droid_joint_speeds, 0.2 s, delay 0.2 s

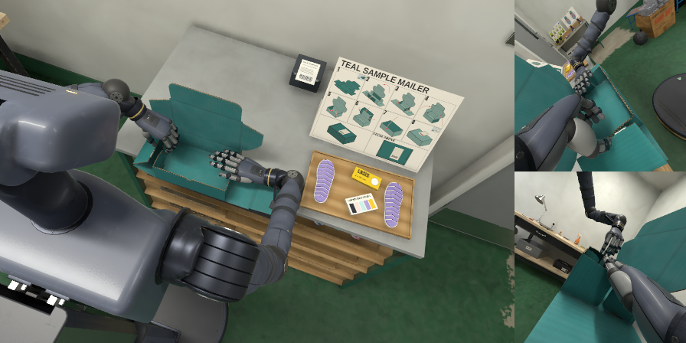R joints 14 17 -11 63 95 -87 -97, 433 -110 833, -10 63 -77, 7 78 62, 28, tips 49 106 75, 27 144 97, 4 153 102, -18 145 98, -40 123 85. L joints 41 47 -63 107 82 -59 -45, 422 118 927, 1 -1 -100, -1 100 -1, 35, tips 15 -22 124, 21 -71 126, 4 -72 125, -13 -72 122, -28 -74 109. Torso joints 816. Base. Camera -39 -268 1856, 46 7 -88, 32 -94 10

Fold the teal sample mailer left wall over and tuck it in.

[0.00, 0.00, 0.00, -0.02, 0.00, 0.00, -0.01, 0.69, 0.000, 0.000, 0.000, 0.000, 0.000, 0.000, 0.000, 0.000, 0.000, 0.000, 0.000, 0.000, -0.002, 0.003, -0.005, -0.37, 0.63, 0.32, -0.04, 1.03, 0.46, -0.91, 0.64, 0.000, 0.000, 0.000, 0.000, 0.000, 0.000, 0.000, 0.000, 0.000, 0.000, 0.000, 0.000, 0.000, 0.000, 0.000, 0.004, 0.000, 0.000, 0.00]
